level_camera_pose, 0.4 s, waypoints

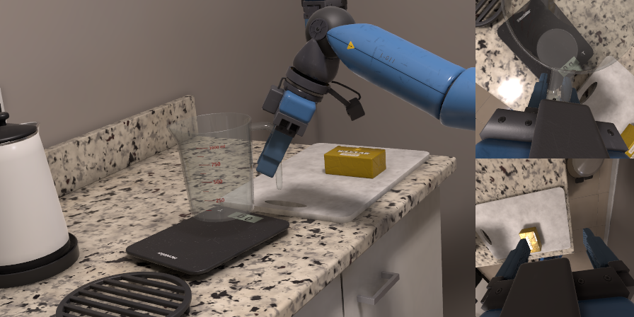R 156 253 1579, 0 100 0, 56 0 83, 94. L 11 362 1175, -49 87 4, 7 -1 100, 26. Camera 483, -3 29 96, 100 10 0
R539563645500600500556500583094 L503591544451587504507499600026

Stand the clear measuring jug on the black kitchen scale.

L494597537450586497493500600000
